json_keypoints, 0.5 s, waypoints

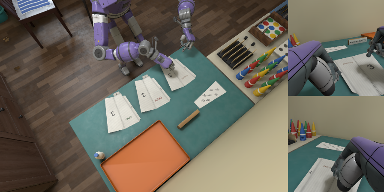R 614 -41 80, 26 53 -81, 95 0 31, 0, tips 21 44 80, 17 48 124, 6 44 74, -10 40 66. L 568 90 80, 26 -53 -81, -95 0 -30, 0, tips 21 -44 80, 17 -48 124, 6 -43 75, -10 -40 66. Base. Camera 953 -541 1021, -28 22 -93, 61 79 1
{"right": {"points": [582.4, -104.8, 176.9, 604.0, -40.9, 77.1, 623.0, -40.9, 83.2], "thumb": [20.9, 44.5, 80.2], "index": [17.2, 47.7, 124.3], "middle": [6.1, 43.5, 74.3], "ring": [-9.9, 40.1, 66.3]}, "left": {"points": [537.4, 153.3, 177.0, 558.8, 89.9, 76.9, 577.8, 89.9, 83.0], "thumb": [21.0, -44.3, 80.4], "index": [17.2, -47.6, 124.5], "middle": [5.9, -43.5, 74.6], "ring": [-9.7, -40.1, 66.1]}, "base": [0.0, 0.0, 0.000]}

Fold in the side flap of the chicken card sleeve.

{"right": {"points": [619.5, -82.2, 146.4, 641.1, -18.3, 46.6, 660.1, -18.3, 52.7], "thumb": [21.4, 44.5, 80.6], "index": [17.3, 48.0, 124.6], "middle": [6.0, 43.5, 74.9], "ring": [-10.0, 40.2, 65.9]}, "left": {"points": [570.8, 148.8, 144.9, 592.2, 85.4, 44.8, 611.2, 85.4, 50.9], "thumb": [21.2, -44.3, 80.1], "index": [16.9, -48.0, 124.2], "middle": [6.1, -43.6, 75.0], "ring": [-9.5, -40.2, 66.0]}, "base": [0.1, 0.3, 0.000]}
